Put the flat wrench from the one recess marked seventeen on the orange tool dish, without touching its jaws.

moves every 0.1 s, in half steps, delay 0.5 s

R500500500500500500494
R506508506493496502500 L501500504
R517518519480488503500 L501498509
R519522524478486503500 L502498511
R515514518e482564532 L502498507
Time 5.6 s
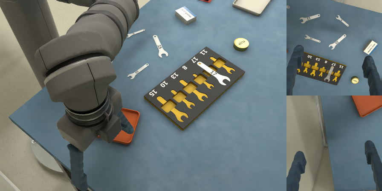C554 R477632309500600500558500582124e481595387 L496614431500600500558500581124e507554514

R506506506e485546501
R512512513488492504488e477562517 L502498507
R530528536467480509500e447612560 L505496521
R538536549460474511500e432630571 L505496527
R529528538e440604543 L503496520
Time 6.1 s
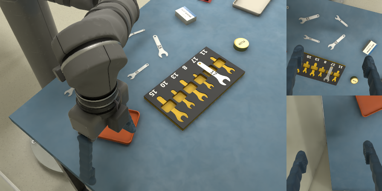C554 R480634312499600490553509584118e480602393 L496614433500600500558500581124e507554515

R513514517489490502500e463560504
R512510515488492504485e457560489 L502498507
R529522538469480515500e421598502 L505496521
R548538568451468523484e385624519 L508494537
R562546594439458534500e367624516 L512492549
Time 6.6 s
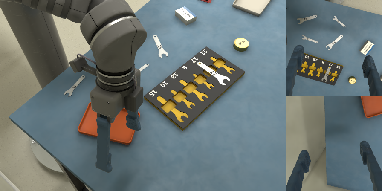C554 R485639318496596472543527586106e472621401 L497613436500600500558500582124e507554518

R569548610435452540484e375602506 L512490555
R572546619435448551500e398574500 L513488560
R573542628436448556484e428546500 L513488560
R574534632437446563500e456526504 L512490557
R575526635442444567484e480512503 L512492551
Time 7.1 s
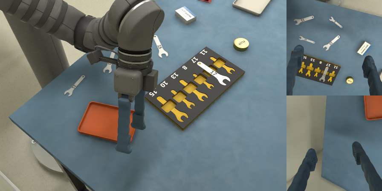C554 R491643326492587451527550583075e457640403 L498612441500600500558500581124e507554522

R573518634445442572500e497502503 L509492541
R573514634451440574487e507496505 L506494532
R572510632454438575500e509494505 L503496520
R573508630460436577500e509494503
R573508628464432576500e507496498
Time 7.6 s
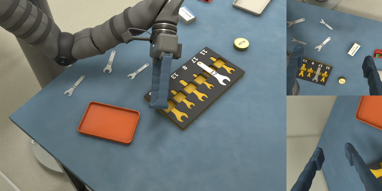C554 R505651349490553416478581554044e437655405 L500610452500600500558500581124e504553535

R575510624469430574500e499500502
R576514616475428570500
R576520603481428565500
R572528579485434554500
R565536549491442543500
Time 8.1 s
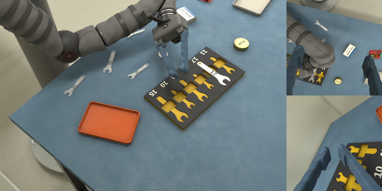C554 R522655381516517403419559497016e437655406 L502609458500600500558500581124e503552541

R550536522495454532500
R535530502498464525500
R520518497499478515500
R512508496
hold
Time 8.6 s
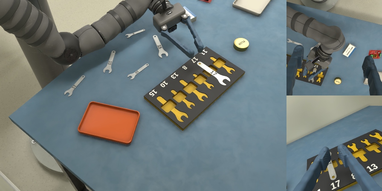C554 R536659402551518416414516451016e437655405 L502609458500600500558500581124e503552541

R503498499500498500500
hold
hold
R508504490
R517508483
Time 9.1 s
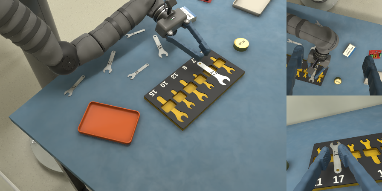C554 R543665405566526429427500432016e437656396 L502609458500600500558500581124e503552541

R525514471
R528518468
R526522469
R521524476500498500500
R516522484
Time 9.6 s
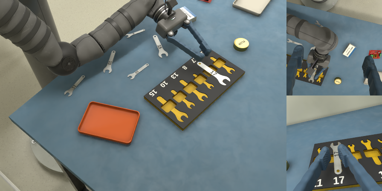C554 R544665404567526430427500431016e437656395 L502609458500600500558500581124e503552541

R510520491
R504516495
R501516498
R500516500e504498495
R500518500
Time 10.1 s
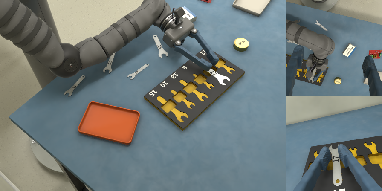C554 R549669398567526430428500431016e440654392 L502609458500600500558500581124e503552541

R500518500
R497518501
R497518501
R497516501501500503496
hold
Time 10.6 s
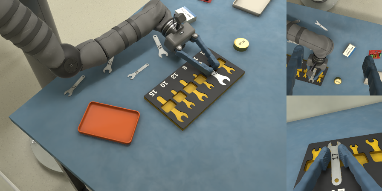C554 R550673397567526430428500431016e440654391 L502609458500600500558500581124e503552541

hold
hold
hold
hold
hold
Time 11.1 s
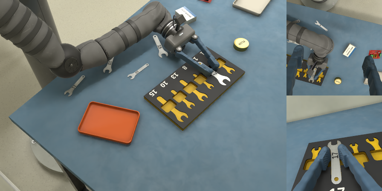C554 R550674397567524430428500431016e440654391 L501609458500600500558500581124e503552541

hold
R498506499
R499494497
R499486497
R501478498
R500466500 L500500500
R500460500
R499458502
R500464500
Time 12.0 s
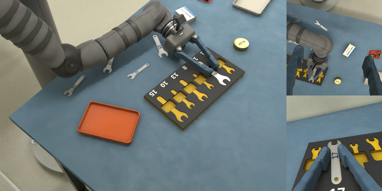C554 R550674397567525430428500431015e440654391 L502609458500600500558500581124e502552541

R500474500
hold
R500496500
hold
hold
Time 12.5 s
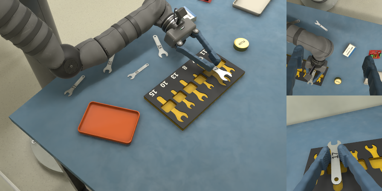C554 R550667397567526430428500431015e440654391 L502609458500600500558500581124e503552541

R497498490500508500500e508494501
R493496478501516498500
R488492462501526498500
R481490451503534499500
R476490443502542501500
R473490439502546501500
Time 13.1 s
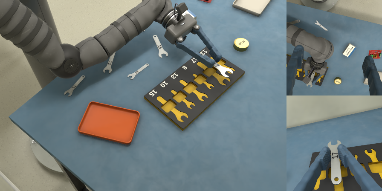C554 R550664397567526430428500431015e440653391 L502609458500600500558500581124e503552541

R469492438501548498500
R467492437501548498500
R464492439503546499500
R464492439503546499500
R462492440502546501500e535470515
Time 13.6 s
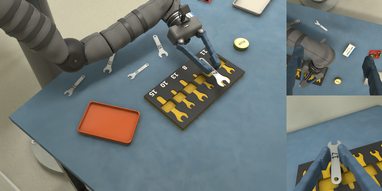C554 R547662388553526419416501446015e444652395 L502609458500600500558500581124e503552541

R459492441502548501500
R457494440502548501500
R455494442503548499500
R454494443501546498500
R452496445501546498500
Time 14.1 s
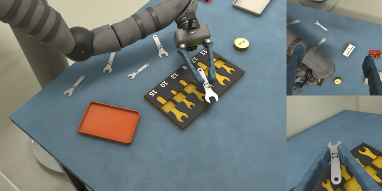C554 R539660373519527406402502481015e450647401 L502609458500600500558500581124e503552541

R451498447503546499500e534462512
R448498448503548499500e536458513
R446498449502548501500e535456508
R445498453502546501500e537454498
R442500454502546501500e534456493
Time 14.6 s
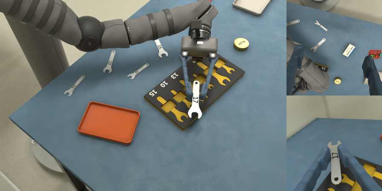C554 R530659360485528405401503517015e457640403 L502609458500600500558500581124e503552541

R439502457503546499500e532456488
R436504460501546498500e529456483
R434504464501546498500e527458478
R432506470503546499500e523462476
R428506475503546499500e519468475
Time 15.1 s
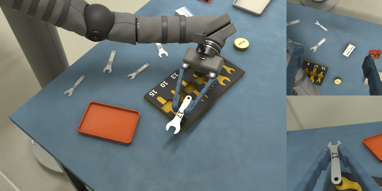C554 R518659349453530417413503550015e465631405 L502609458500600500558500581124e503552541

R426508482502546501500e516474480
R423510490502546501500e514476486
R422512500502546501500e511478493
R421514512503548499500e510480501
R423516526503548499500e511480506
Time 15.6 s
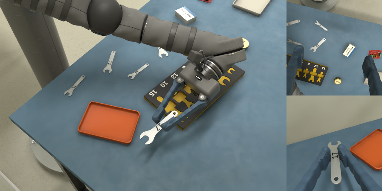C554 R504659341428532438436503577015e471622401 L502609458500600500558500581124e503552541

R426518535502546501500e511478510
R431518545502546501500e511474510
R437518552502546501500e511472510
R446518555503542499500e512472508
R456516552503538499500e510476508
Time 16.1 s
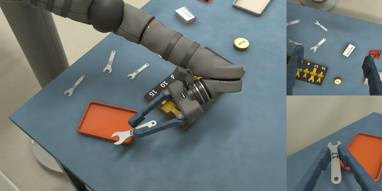C554 R487662340411533467466502594015e474617398 L502609458500600500558500581124e502552541

R468512542502530501500e507482505
R479508531500522500500e506488502
R490504518
hold
hold
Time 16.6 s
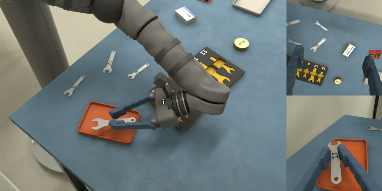C554 R473666350406534499499500600015e476612401 L502609458500600500558500581124e503552541

hold
R502512501
R506526502
R506534502e499506472
R504534501e499504472
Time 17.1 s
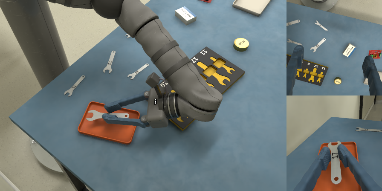C554 R470667355406534510511500599015e477610402 L502609458500600500558500581124e503552541

R502526501
R502518501
R502510501
hold
hold
hold
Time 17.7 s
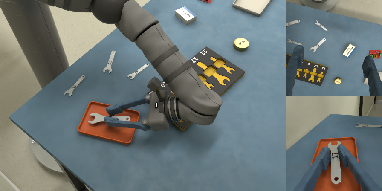C554 R471672355406533510511500599015e477611398 L502609458500600500558500581124e503552541

R500500500502500501510
hold
hold
hold
R500498500500500500505
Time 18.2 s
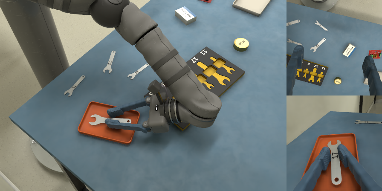C554 R471674356406534510511500599015e476612396 L502609458500600500558500581124e502552541

R500490500
R503476499500500500515e509476510
R509454499e518452510
R515432499500500500515e525428507
R529414497e527408495
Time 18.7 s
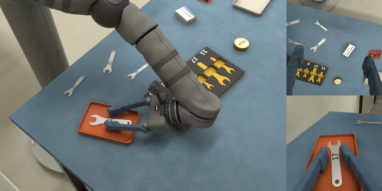C554 R471674356406533510511499599030e477611396 L502609458500600500558500581124e503552541

R537406496500500500510e525404483
R542412496e519416471
R540426495e511428464
R531448496499500502500e507444458
R520468497e502456458
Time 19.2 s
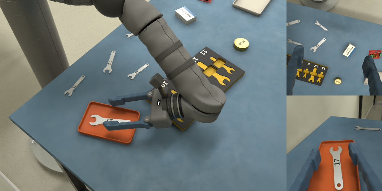C554 R473666355406534510511499599060e479605397 L502609458500600500558500581124e503552541

R511484500e500472470
hold
R502498501
hold
hold
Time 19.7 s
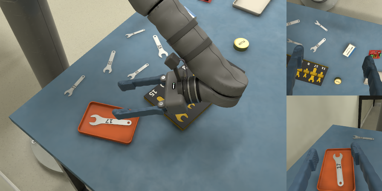C554 R480650354406534510511500599070e483587392 L502609458500600500558500581124e502552541

hold
hold
hold
hold
hold
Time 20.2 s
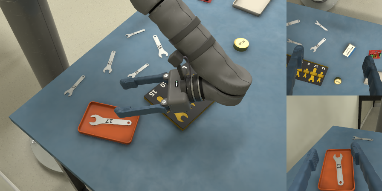C554 R482648354406533510511500599070e483584388 L502609458500600500558500581124e502552541

hold
hold
hold
hold
hold
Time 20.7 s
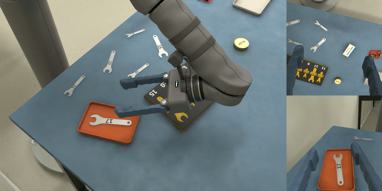C554 R482648354406533510511500599070e483584387 L502609458500600500558500581124e503552541

hold
hold
hold
hold
hold
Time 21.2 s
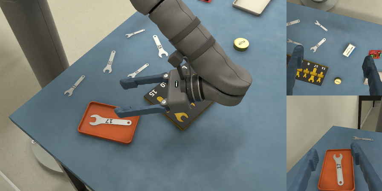C554 R482648354406533510511500599070e483584387 L502609458500600500558500581124e503552541

done
